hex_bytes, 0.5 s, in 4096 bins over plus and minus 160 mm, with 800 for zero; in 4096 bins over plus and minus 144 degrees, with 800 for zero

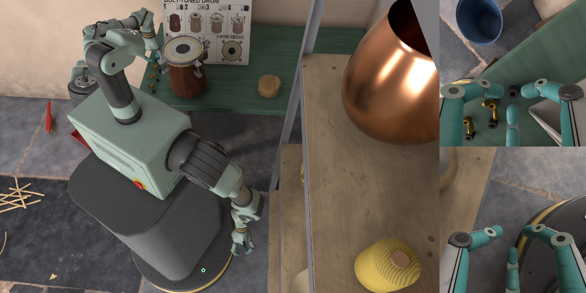R 40 1506 351, 1 91 -42, -94 15 30, 36, tips 0 -26 146, 22 13 147, -22 13 147. L -371 1066 1195, 0 100 -1, 22 1 97, 28, tips 0 22 133, 19 -11 133, -19 -11 132. Base. Camera 1839, -4 85 53, 100 4 0

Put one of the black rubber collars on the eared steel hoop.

800800800800800800BF78008008008008008008008008007FF80786B800800800E248008138008027FD8017F27F880D800800800
